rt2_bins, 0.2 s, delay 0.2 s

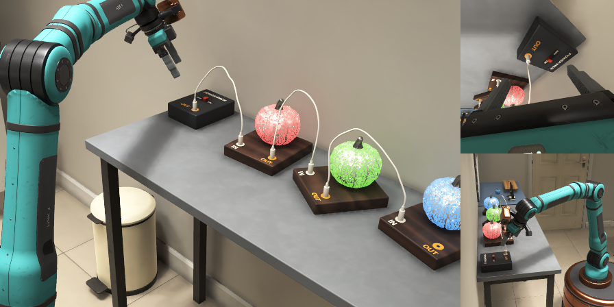R 777 275 1028, 33 -34 -88, 71 70 0, 110. Camera -342 -902 1624, 67 57 -48, 66 -75 3

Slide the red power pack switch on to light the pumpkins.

0 91 125 132 122 124 122 0
